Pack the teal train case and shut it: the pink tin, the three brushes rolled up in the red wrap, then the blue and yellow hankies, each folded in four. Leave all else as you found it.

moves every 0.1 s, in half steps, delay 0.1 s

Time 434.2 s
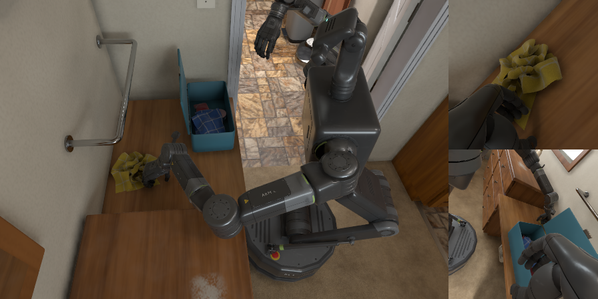C553 R556682512500600499452499412032t515523624i521570625m504571625r488571621l472573609e629675542 L450752401512599499599488492036t515479624i521428625m504428625r487427621l472425609e512686333

L521504480i500499500
L530502474
L536502469
L539502468i500499501
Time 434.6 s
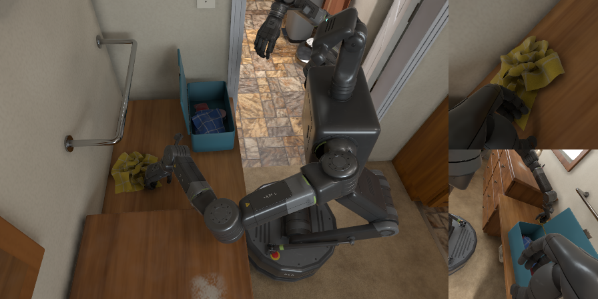C553 R556682512500600499452499412032t515523624i521570625m504571625r488571621l472573609e629675542 L454752398511599499599489492037t515479624i521428625m504428625r487427621l472425609e513687329

L540502467
L539500468
L539502471i499501500
L537502474
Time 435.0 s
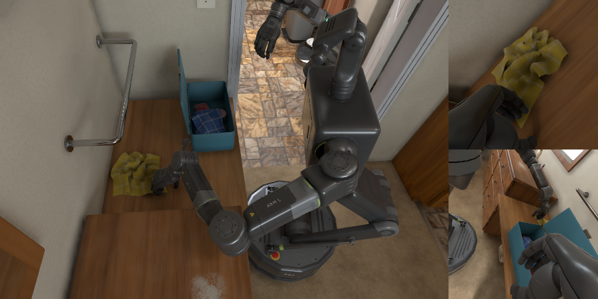C553 R556682512500600499452499412032t515523624i521570625m504571625r488571621l472573609e629675542 L461752392511599500599489492037t515479624i521426626m504428625r487427621l472425609e517687320

L536500476
L537500477i500501500
L537500477
L536500479
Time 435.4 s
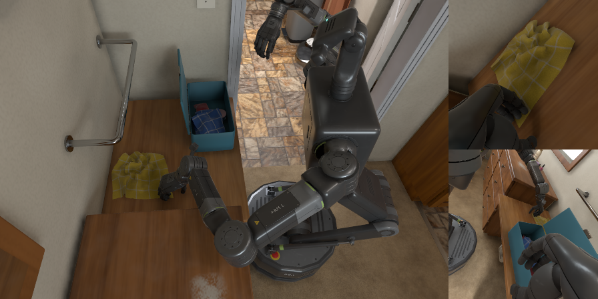C553 R556682512500600499452499412032t515523624i521570625m504571625r488571621l472573609e629675542 L468752387512599499599488492037t515479624i520427626m504428625r487427621l472425609e520687314

L534500482i500501499
L533500486
L534500492
L534500496
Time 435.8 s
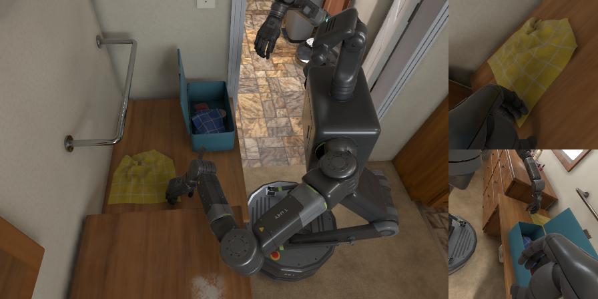C553 R556682512500600499452499412032t515523624i521570625m504571625r488571621l472573609e629675542 L476752384512599499599488492036t515479624i521428625m504428625r487427621l472425609e524687309

L533502501
L534502504
L535504505
L535506505i501499500
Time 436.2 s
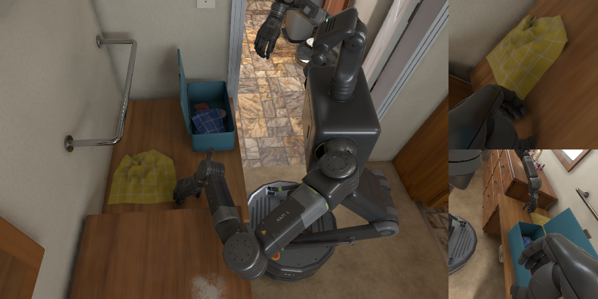C553 R556682512500600499452499412032t515523624i521570625m504571625r488571621l472573609e629675542 L483752384512599499599488492036t515479624i521428625m504428625r487427621l472425609e526688307

L533504505i501499501
L534502506i501500501
L533502508
L531502511
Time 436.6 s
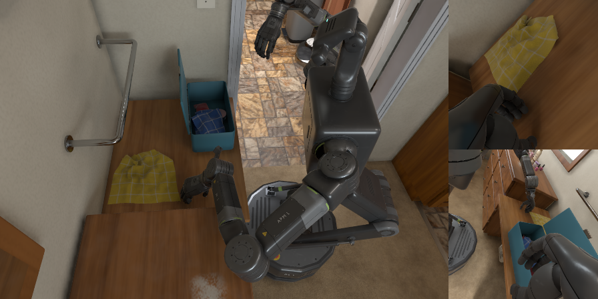C553 R557682512500600499452499412032t515523624i521570625m504571625r488571621l472573609e629675542 L489752385511599500599489492037t515479624i521426625m504428625r487427621l472425609e527689307

L530502516i500502500
L530502520
L528502524i500502500
L528500526
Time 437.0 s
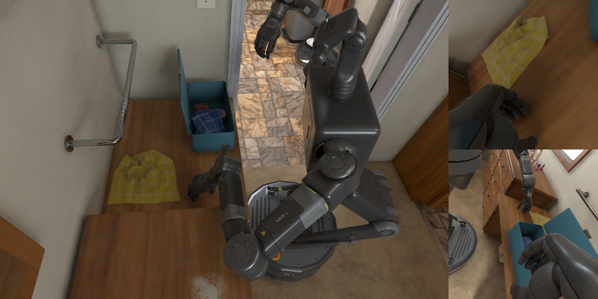C553 R557682512500600499452499412032t515523624i521570625m504571625r488571621l472573609e629675542 L496752389512599499599488492037t515479624i521428626m504428625r487427621l472425609e526691308

L526500530
L524500529
L524502529
L522502527i499499500
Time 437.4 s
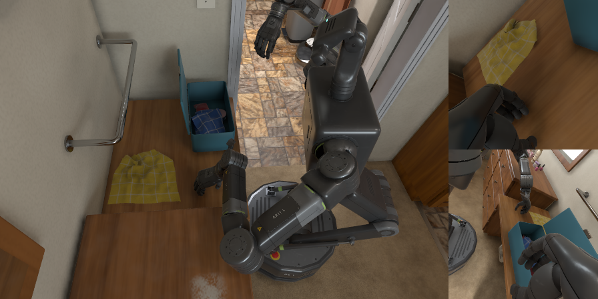C553 R557682512500600499452499412032t515523624i521570625m504571625r488571621l472573609e629675542 L501752394512599499599488492036t515479624i521429626m504428625r487427621l472425609e524694313

L522502527
L522502527
L522502527
L521502526i501499500
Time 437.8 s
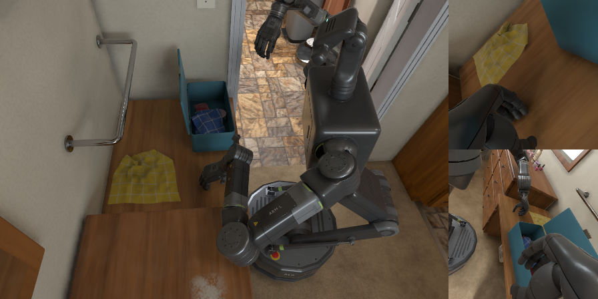C553 R557682512500600499452499412032t515523624i521570625m504571625r488571621l472573609e629675542 L506752400512599499599488492036t515479624i520428625m504428625r487427621l472425609e522697319

L520502528
L518500527
L516502526
L517502528
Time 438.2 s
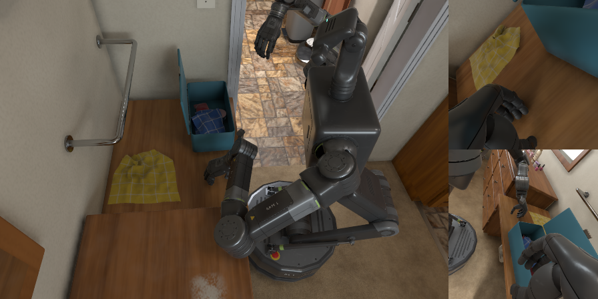C553 R557682512500600499452499412032t515523624i521570625m504571625r488571621l472573609e629675542 L510752406512599499599488492036t515479624i521428625m504428625r487427621l472425609e520700325

L517500528
L516502530
L514502529
L517504528
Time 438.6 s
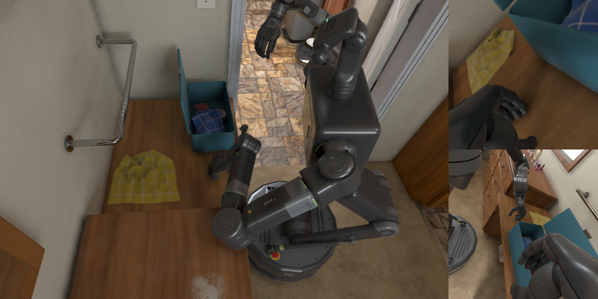C553 R557682512499600499452499412032t515523624i521570625m504571625r488571621l472573609e629675542 L513752412511599499599489492037t515479624i521428625m504428625r487427621l472425609e519702332

L497500498500500500500
hold
hold
hold
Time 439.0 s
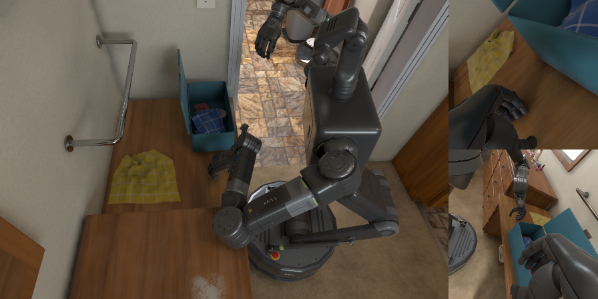C553 R557682512499600499452499412032t515523624i521570625m504571625r488571621l472573609e629675542 L513752412511599499599489492037t515479624i521427625m504428625r487427621l472425609e518702332

hold
L498500499
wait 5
R497498498
hold
Le493490503
Le481468506
Le473448508
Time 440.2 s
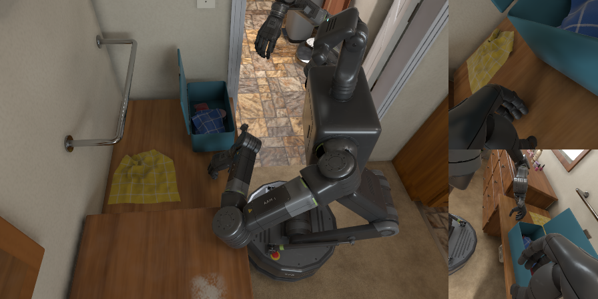C553 R557682512499600499452499412032t515523624i521570625m504571625r488571621l472573609e629675542 L513752412511599499599489492037t515479624i521427625m504428625r487427621l472425609e518702332

Le472440512
Le473438515
Le477446516
hold
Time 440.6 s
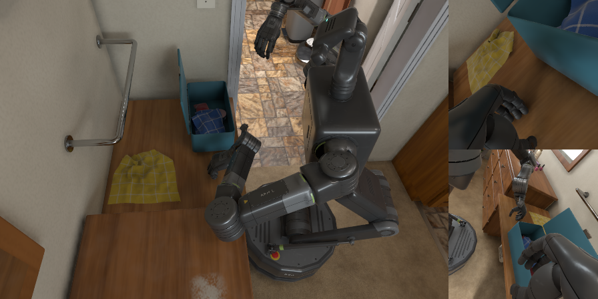C553 R556682512499600499452499412032t515523624i521570625m504571625r488571621l472573609e629675542 L512752412511599499599489492037t515479624i521427625m504428625r487427621l472425609e512690334

hold
L498496496
L490482493501498503500
L480464491e496474492
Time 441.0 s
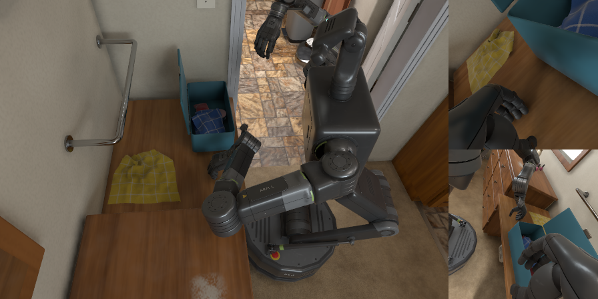C553 R556682512500600499452499412032t515523624i521570625m504571625r488571621l472573609e629675542 L512752412511599499599489492037t515479624i521427625m504428625r487427621l472425609e511686335

L472458488501498506500e496466488
L464460485501496506500
L457472485501494506500
L448482484499494504500
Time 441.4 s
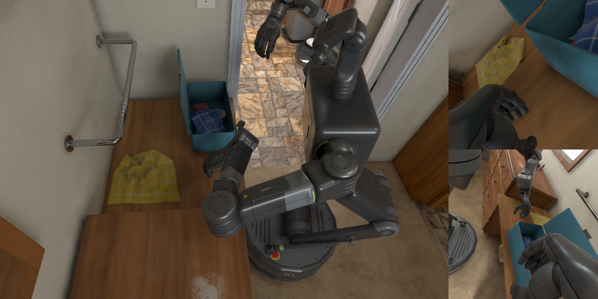C553 R556682512499600499452499412032t515523624i521570625m504571625r488571621l472573609e629675542 L507744410508600500600492494037t515479624i521427625m504428625r487427621l472425609e511681332

L442490482499494504500
L436492481501494506500
L433494481502494504500e504484483
L429494480501494503500
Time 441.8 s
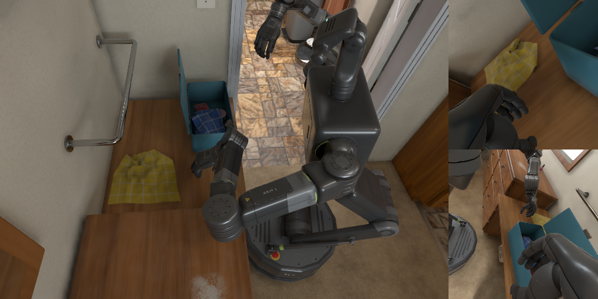C553 R556682512500600499452499412032t515523624i521570625m504571625r488571621l472573609e629675542 L495742407505600500600495498037t515479624i521427625m504428625r487427621l472425609e511678328

L429494483499494504500
L431496484499494504500
L430504486498494503500
L430512486499494502500e496498509
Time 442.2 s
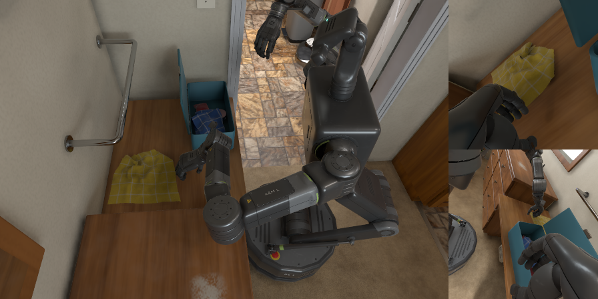C553 R556682512500600499452499412032t515523624i521570625m504571625r488571621l472573609e629675542 L480741403502600500600498503037t515479624i521427625m504428625r487427621l472425609e512676326

L430520486498494503500
L431522487498494503500
L442524489498496503500
L451518491
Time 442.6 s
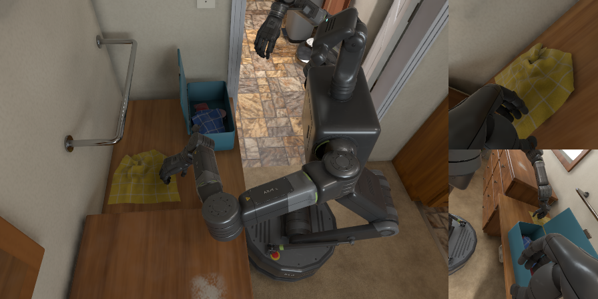C553 R556682512500600499452499412032t515523624i521570625m504571625r488571621l472573609e629675542 L465745401501600498600499507037t515479624i521427625m504428625r487427621l472425609e511677329

L471512493499498502500
L491504496
hold
hold
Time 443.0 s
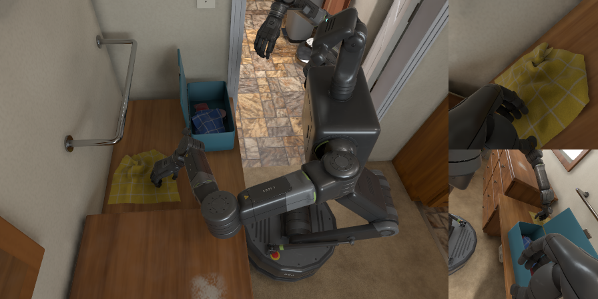C553 R556682512500600499452499412032t515523624i521570625m504571625r488571621l472573609e629675542 L458748400501600497600500509037t515479624i521427625m504428625r487427621l472425609e511679331

hold
L498508499
L496516499
L496520499501500503500
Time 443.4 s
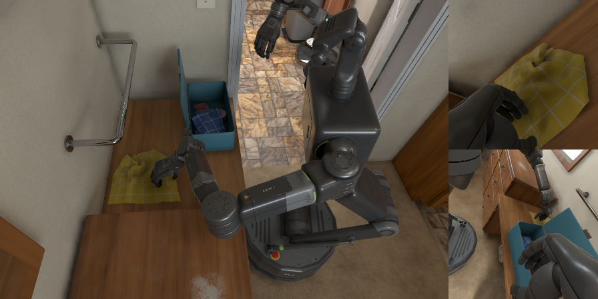C553 R556682512500600499452499412032t515523624i521570625m504571625r488571621l472573609e629675542 L458748400500600497600500509037t515479624i521427625m504428625r487427621l472425609e511679331

L496516499e499504504
L498510499
hold
hold
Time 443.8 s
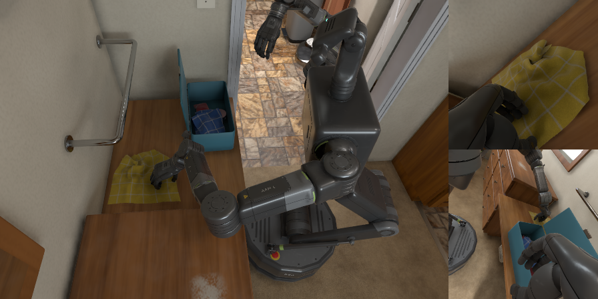C553 R556682512500600499452499412032t515523624i521570625m504571625r488571621l472573609e629675542 L457752400499600497600501509037t515479624i521427625m504428625r487427621l472425609e510681332

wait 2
L501500498
L501504498
L501506498
L501506498
L501506498
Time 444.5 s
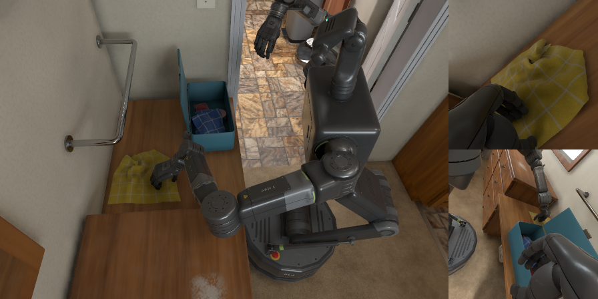C553 R556682512500600499452499412032t515523624i521570625m504571625r488571621l472573609e629675542 L457753400499600497600501509037t515479624i521427625m504428625r487427621l472425609e511681332

L501508498
Lt500499500
hold
Lt501499501
Li500501500
hold
L501508496
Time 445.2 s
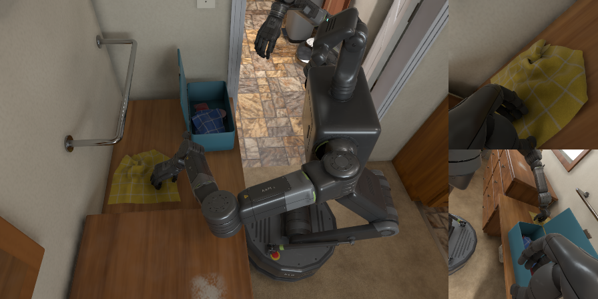C553 R557682512500600499452499412032t515523624i521570625m504571625r488571621l472573609e629675542 L457753400499600498600501509036t514479625i521428625m504428625r487427621l472425609e511681332

hold
L501508496500500500500t501496500i500503500m500502501r500502500l500503500
Lt501494500i500505500m500504501r500505500l500506500
L499506497499500497500i500505500m500505500
Lt501493500i500505500m500506500r500505500l500505500
L498506496t500493500i500505500m500506500r500505500l500505500
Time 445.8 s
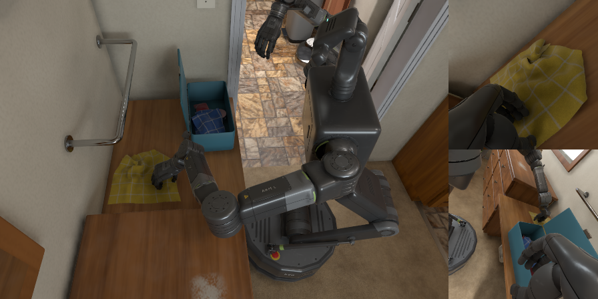C553 R557682512499600499452499412032t515523624i521570625m504571625r488571621l472573609e629675542 L458753400501600498600500508030t515476625i521432625m504431626r487431621l472430609e511681332

Lt500494500i500505500m500505500l500505500
Lt500494500i500505500m500506500r500505500l500505500
Lt500493499i500505500m500506500r500505500l500505500
Lt500492499i500505500m500506500l500505500
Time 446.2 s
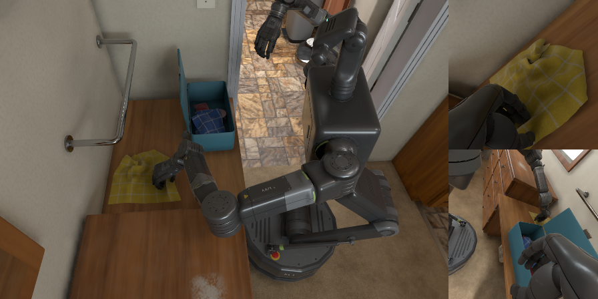C553 R557682512499600499452499412032t515523624i521570625m504571625r488571621l472573609e629675542 L457753400501600498600499508018t515471625i521438625m504438626r487436621l472436609e510681332

Lt501492499i500506500m500506500r500505500l500505500
Li500506500m500506500r500505500l500505500
L502508497t500495500i500506500m500506500r500505500l501505500
L504508498500500500500t500496500i500506499m500506499r500505500l501505500
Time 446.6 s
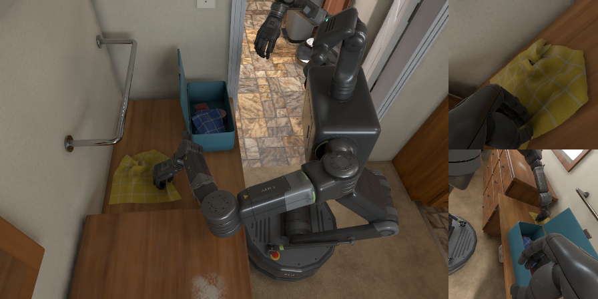C553 R556682512500600499452499412032t515523624i521570625m504571625r488571621l472573609e629675542 L457753400500600498600500508003t515463624i521444626m504445626r487442621l472442609e510681332

Lt500495500i500506499m500506499r500505500l500505500
Lt500493500i500506499r500505500l500505500
Lt500497499i500503499m500502499r500506500l500504500
Lt501486495i499508497m501505497r500505500
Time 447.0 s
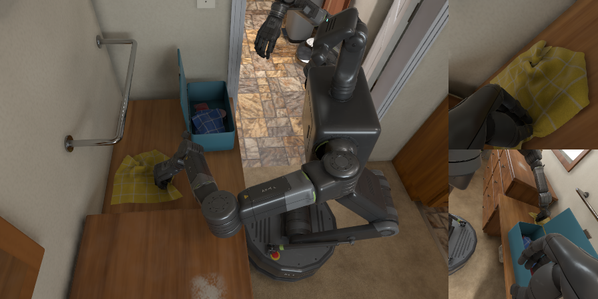C553 R557682512499600499452499412032t515523624i521570625m504571625r488571621l472573609e629675542 L457753400500600498600500508000t515461625i522448626m504449626r487448622l472448609e511681332

Lt502476490i498514495m501509496
L502508497t504469486i498516493m501510495
Lt504470487
hold
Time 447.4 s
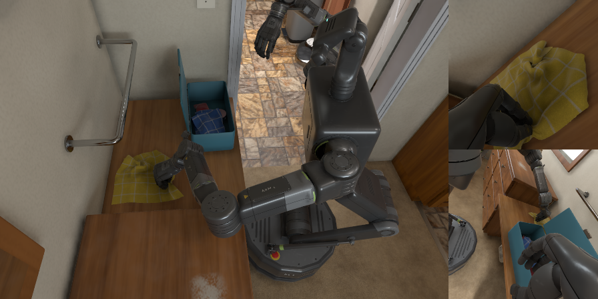C553 R557682512500600499452499412032t515523624i521570625m504571625r488571621l472573609e629675542 L457753400500600498600500508000t514461625i521449626m504451626r487453622l472451609e511681332

hold
L504496498
L508492496
L507488497
L507486497
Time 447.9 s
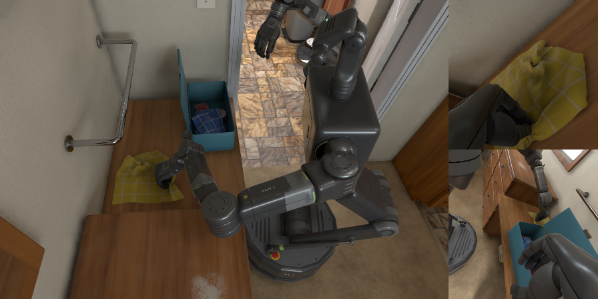C553 R556682512500600499452499412032t515523624i521570625m504571625r488571621l472573609e629675542 L458752400501600498600500509000t513460625i519448626m504451626r487453622l472451609e511681332

L506488499
hold
hold
hold
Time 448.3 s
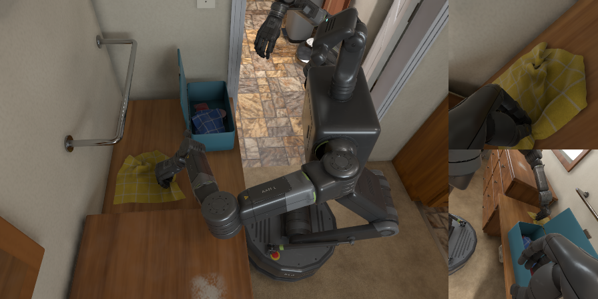C553 R556682512500600499452499412032t515523624i521570625m504571625r488571621l472573609e629675542 L459750400500600498600500508000t513460625i519448626m504451626r487453622l472451609e511680331

B496500501
B485501505
B470501509
B456502514
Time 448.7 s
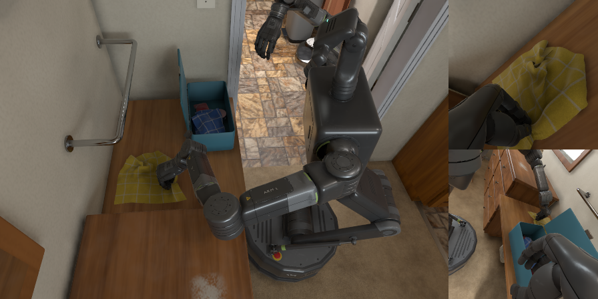C553 R558683511500600499453500412032t515523624i521570625m504571625r488571621l472573609e631675542 L462751398501600498600499509000t513460625i519448626m504450626r487453622l472451609e513680330

B447502516
B443502517
B446502516
B453502515
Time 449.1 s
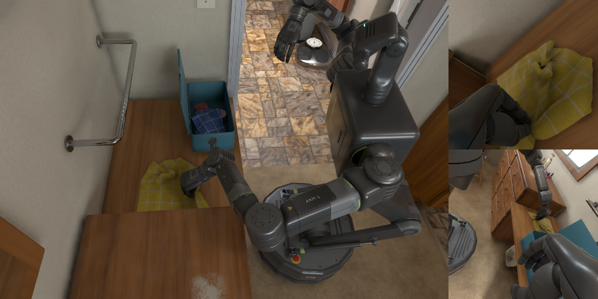C553 R578682506499600500457499410032t515523624i521570625m504571625r488571621l472573609e646675540 L486750389500600498599500514000t513460625i519448626m504451626r487453622l472451609e538680324

B467502511
B482501506
hold
hold
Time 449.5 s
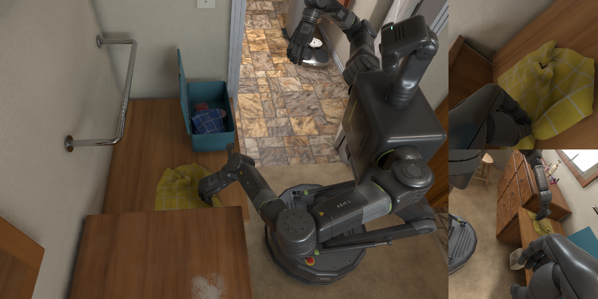C553 R587682504499600500459499409032t515523624i521570625m504571625r488571621l472573609e656675540 L499750384500600498599500517000t513460625i519448626m504451626r487453622l472451609e556680320

hold
hold
hold
hold
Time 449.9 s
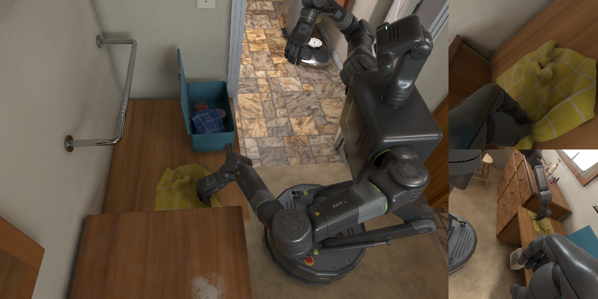C553 R586682504500600499459499409032t515523624i521570625m504571625r488571621l472573609e656675540 L498750384501600498599500517000t513460625i519448626m504451626r487453622l472451609e556680320

hold
hold
R482502480500498500500t500496500i500504500m500503500r500503500l500504500 L506498499500502500500
R463504462t500493500i500506500m500506500r500506500l500507500 L511498498502504501500
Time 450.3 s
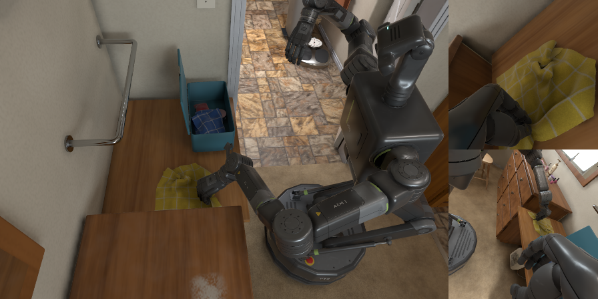C553 R586682504500600499459499409032t515523624i521570625m504571625r488571621l472573609e656675540 L498750384501600498599500517000t513460625i519448626m504451626r487453622l472451609e556680320

R448508448500496500500t500494500 L516498498502504501500
R440508440500494500500 L518500498503504499500
R433510435500494500500 L520498499503506499500
R429512437502494501500 L521498497503506499500
